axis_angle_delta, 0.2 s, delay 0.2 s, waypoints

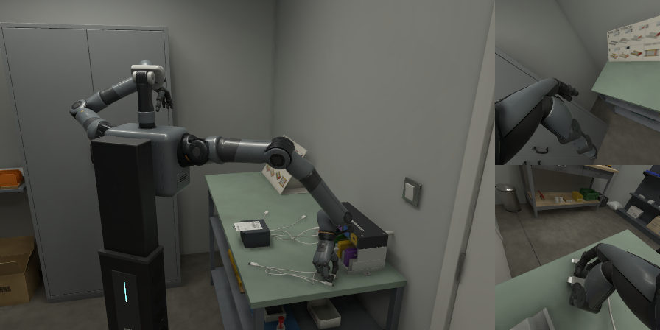R 85 -725 867, 2 -34 -94, -90 40 -16, 5, tips 17 29 108, 25 56 110, 6 45 64, -13 42 57. L 520 207 1385, 0 0 -100, -100 0 0, 96, tips 17 13 122, 29 -106 123, 6 -107 125, -18 -107 121. Base. Camera -1116 -777 1668, 91 29 -30, 31 -95 1

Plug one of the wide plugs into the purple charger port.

right position: 1.3 0.4 -0.2; rotation: 0.78 0.62 -0.08 0.4; gripper: 0.0; thumb: 0.2 1.0 -0.5; index: -0.1 -1.2 -0.9; middle: 0.0 0.0 0.0; ring: 0.0 0.0 0.0
left position: 0.0 0.1 0.0
base: 0.0 0.0 0.1
